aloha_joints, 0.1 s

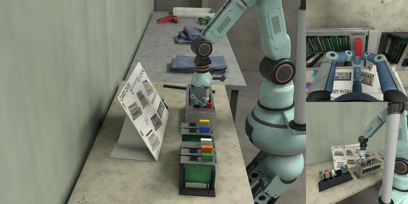R joints -19 4 129 2 44 -42, 304 119 1001, -8 4 -100, 50 86 0, 0, tips 0 -10 142, 2 12 142, -1 1 137. Torso joints 284. Base. Camera 408 1546 1668, 7 -90 -42, -100 -8 1
[-0.325, 0.072, 2.243, 0.030, 0.765, -0.741, 0.00, 0.000, -0.010, 0.142, 0.002, 0.012, 0.142, -0.001, 0.001, 0.137, 0.284, 0.000, 0.000, 0.000]

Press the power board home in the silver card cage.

[-0.335, 0.065, 2.256, 0.031, 0.760, -0.726, 0.03, 0.000, -0.014, 0.142, 0.006, 0.013, 0.142, -0.004, 0.003, 0.138, 0.284, 0.000, 0.000, 0.000]
